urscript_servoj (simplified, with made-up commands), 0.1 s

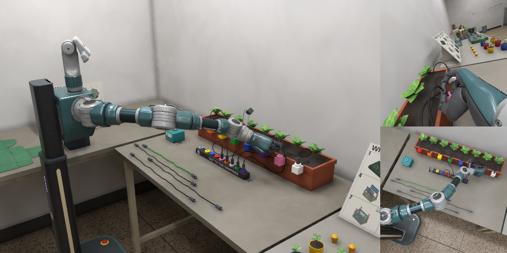R joints 95 55 -122 48 -144 39 -24, 716 -655 149, 82 -17 -55, -17 -98 6, 1, tips 16 35 106, 24 57 109, 7 46 62, -10 43 55, -22 42 50. Torso joints 626. Base. Camera -434 -1708 836, 51 78 -35, 83 -56 -4
servoj([1.6618, 0.9662, -2.1321, 0.8459, -2.5048, 0.6834, -0.4169])
rq_move(252)
set_thumb([0.016, 0.035, 0.106])
set_index([0.024, 0.057, 0.109])
set_middle([0.007, 0.046, 0.062])
set_ring([-0.010, 0.043, 0.055])
set_little([-0.022, 0.042, 0.050])
set_torso([0.626])
set_base([0.000, 0.000, 0.0000])

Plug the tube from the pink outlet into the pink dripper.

servoj([1.6623, 0.9667, -2.1319, 0.8468, -2.5045, 0.6838, -0.4171])
rq_move(255)
set_thumb([0.019, 0.047, 0.100])
set_index([0.021, 0.044, 0.100])
set_middle([0.007, 0.046, 0.061])
